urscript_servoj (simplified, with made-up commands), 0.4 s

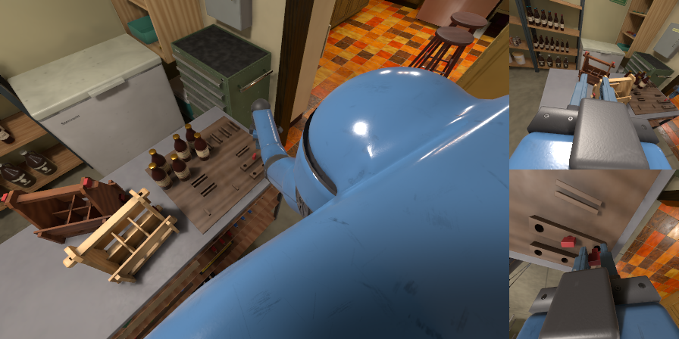R joints 37 32 58 0 -90 -70, 514 -538 81, 1 0 -100, 54 -84 0, 24. L joints 96 -6 143 100 -109 -40, 270 402 445, 96 -24 -13, -24 -97 5, 26. Torso joints 826. Base. Camera 78 -51 878, 37 -39 -84, -72 -69 0
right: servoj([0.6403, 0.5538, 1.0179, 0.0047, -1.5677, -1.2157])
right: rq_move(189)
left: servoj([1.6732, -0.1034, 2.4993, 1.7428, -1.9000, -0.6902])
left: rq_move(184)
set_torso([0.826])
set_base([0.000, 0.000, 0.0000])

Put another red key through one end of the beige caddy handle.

right: servoj([0.5001, 0.5200, 1.1991, 0.0092, -1.7013, -1.1572])
right: rq_move(255)
set_base([0.000, 0.000, 0.0003])
